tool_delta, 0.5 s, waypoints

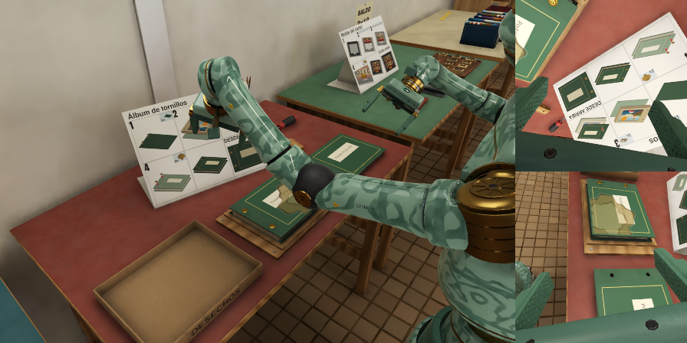R 358 525 1011, -69 55 -48, -71 -37 59, 110. L -113 455 815, -13 89 44, -94 -26 23, 110. Base. Camera 1554, -2 57 82, 100 3 0

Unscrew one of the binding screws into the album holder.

R500500500 L462462533511511558500 B500500500
